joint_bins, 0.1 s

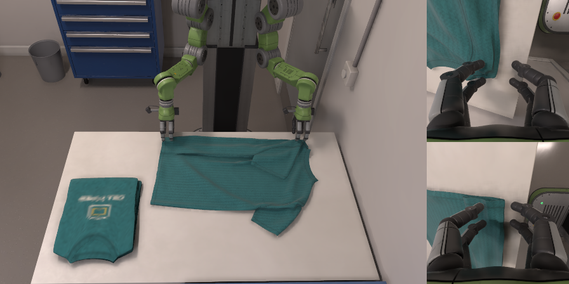R joints 24 -41 46 101 150 111 -59, 376 -297 33, 29 0 -96, -96 0 -29, 46, tips 18 -31 147, 18 31 147, -18 31 147, -18 -31 147. L joints 25 -36 38 107 149 114 119, 375 300 34, 29 0 -96, -96 -1 -29, 46, tips 19 31 147, 18 -31 147, -18 -31 147, -18 31 147. Torso joints 726. Base. Camera 1568 -157 1336, -66 4 -75, 2 100 3

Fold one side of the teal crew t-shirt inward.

127 129 132 125 121 137 125 95 128 128 128 128 128 128 128 128 128 128 128 128 127 129 132 125 121 137 124 95 128 128 128 128 128 128 128 128 128 128 128 128 128 128 128 128
